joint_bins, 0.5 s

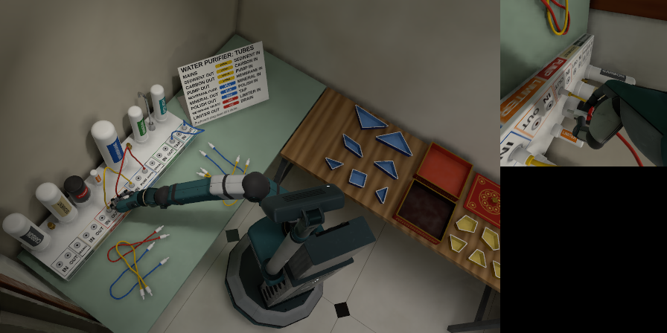R joints -64 35 90 -11 -70, 411 652 126, 79 33 -51, -38 92 0, 3, tips 17 33 107, 18 56 108, 6 45 63. Torso joints 480. Base. Camera -260 534 1580, 38 -26 -89, -37 -92 11

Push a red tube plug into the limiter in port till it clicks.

130 149 117 114 129 0 128 128 128 128 128 128 128 128 128 128 128 128 128
